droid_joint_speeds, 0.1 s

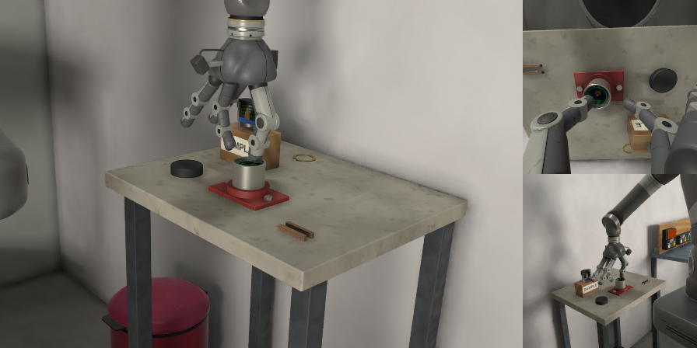R joints 43 28 53 115 -44 60 -86, 532 9 888, 0 0 -100, -9 100 0, 49, tips 0 -39 177, 30 125 157, 0 33 178, -30 125 157. Torso joints 667. Base. Camera -20 -857 1187, 54 78 -33, 83 -55 4

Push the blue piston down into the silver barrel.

[0.03, -0.06, 0.04, -0.02, 0.04, 0.07, -0.06, 0.69, 0.000, 0.016, -0.007, 0.000, 0.000, 0.000, 0.000, 0.000, 0.000, 0.000, 0.000, 0.000, 0.000, 0.000, 0.000, 0.00]
